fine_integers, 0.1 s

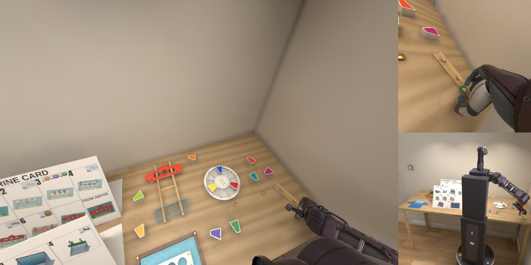R 238 -480 37, 2 -2 -100, 62 -79 3, 16, tips 14 20 91, 14 60 92, 5 37 62, -9 34 56, -18 33 50. Base. Camera 128 -20 723, 68 -14 -71, -21 -98 0
23800,-48003,3681,29449,10140,124,1567,1385,1993,9142,1437,5954,9203,540,3686,6232,-858,3396,5554,-1823,3326,5001,0,0,0

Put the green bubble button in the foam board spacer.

23582,-49783,2830,30099,8916,25,1667,1389,1929,9043,1427,6012,9199,539,3687,6243,-863,3395,5565,-1801,3328,5007,-11,-4,2
